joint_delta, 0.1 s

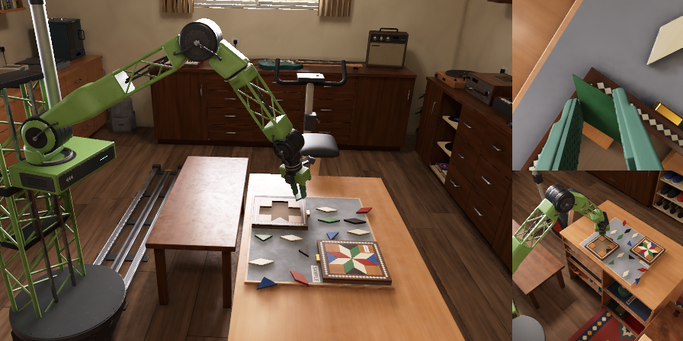R joints -11 56 89 31 26 -80, 983 242 56, 17 26 -95, 89 -45 3, 30. Torso joints 687. Base. Camera 1243 -1198 831, -27 87 -42, 95 30 2

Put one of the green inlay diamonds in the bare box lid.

R516486558580471429495 B500500500
